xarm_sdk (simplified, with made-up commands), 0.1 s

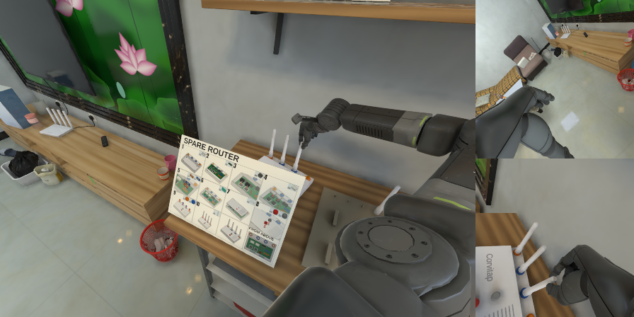R 375 -649 179, 3 -1 -100, 80 -60 3, 0, tips 14 36 124, 17 57 125, 6 45 70, -10 42 62, -22 40 57. L 295 417 426, 0 0 -100, -98 -17 0, 96, tips 15 12 123, 21 -106 124, 4 -106 125, -13 -107 122, -28 -104 102. Base. Head -39 40. Camera 66 -55 639, 58 -48 -66, -63 -77 1
right.set_servo_cartesian([375.4, -649.3, 179.4, 178.0, -0.6, 52.8])
right.set_gripper_position(4)
right.move_thumb(14.5, 35.8, 124.2)
right.move_index(17.4, 57.1, 125.4)
right.move_middle(6.5, 45.3, 69.6)
right.move_ring(-9.8, 42.0, 62.3)
right.move_little(-21.8, 40.4, 56.7)
left.set_servo_cartesian([295.3, 417.0, 425.7, -179.8, -0.1, -80.0])
left.set_gripper_position(850)
left.move_thumb(15.1, 12.0, 123.1)
left.move_index(21.1, -105.7, 124.2)
left.move_middle(4.0, -106.2, 125.3)
left.move_ring(-12.5, -106.9, 121.5)
left.move_little(-28.1, -104.4, 102.2)
base.move(0.0, 0.0, 0.0)
head.move(-39.3, 40.1)

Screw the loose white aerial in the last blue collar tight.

right.set_servo_cartesian([375.6, -649.0, 179.4, 178.0, -0.6, 52.8])
right.set_gripper_position(0)
right.move_thumb(18.3, 34.3, 124.2)
right.move_index(15.5, 58.6, 125.4)
right.move_middle(6.4, 45.2, 69.6)
right.move_ring(-9.8, 42.0, 61.9)
right.move_little(-21.5, 40.5, 56.2)
left.set_servo_cartesian([295.4, 417.1, 425.6, -179.9, -0.1, -80.0])
base.move(-0.1, -0.1, 0.0)
